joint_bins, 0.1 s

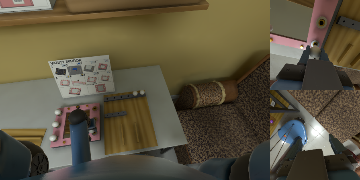R joints 99 -8 117 0 -109 -76, 32 -511 117, 0 0 -100, -40 -92 0, 94. L joints 17 -20 125 0 -105 -1, 296 280 103, 0 0 -100, 28 -96 0, 36. Torso joints 772. Base. Camera 101 3 884, 54 3 -84, 5 -100 0

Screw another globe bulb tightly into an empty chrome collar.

128 128 128 128 128 128 255 128 128 126 128 130 128 1 128 128 128 128
